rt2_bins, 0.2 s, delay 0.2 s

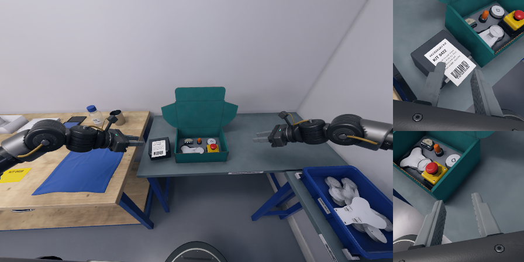R 586 -277 1061, 46 61 -65, 79 -61 -1, 36. L 538 294 1063, 56 -52 -65, -68 -73 0, 35. Base. Camera 134 3 1523, 72 3 -69, 4 -100 0

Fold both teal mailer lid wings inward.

0 159 134 128 128 128 128 172 160 122 128 128 128 128 173 128 128 128
